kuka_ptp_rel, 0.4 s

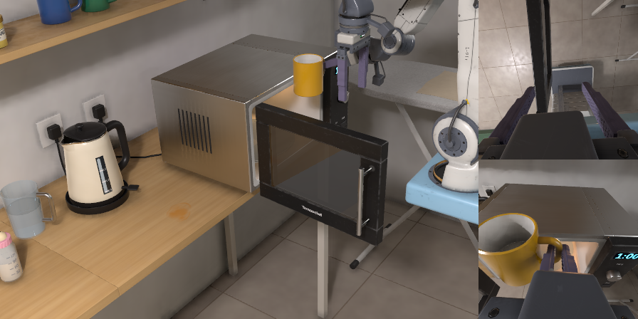R joints -23 16 135 37 -39 -17, 775 -77 1183, 91 -3 -42, -5 -100 -4, 11. L joints -10 -5 116 0 69 10, 565 134 1233, 0 0 -100, 0 -100 0, 80. Torso joints 815. Camera -56 1277 1765, 57 -67 -48, -78 -62 -7

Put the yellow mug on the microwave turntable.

R: PTP_REL {A1 1.91, A2 17.36, A3 -3.22, A4 -7.92, A5 -12.12, A6 9.73}
R: GRIP(0.0)
L: PTP_REL {A1 -0.01, A2 -0.05, A3 0.05, A4 0.00, A5 0.00, A6 0.01}
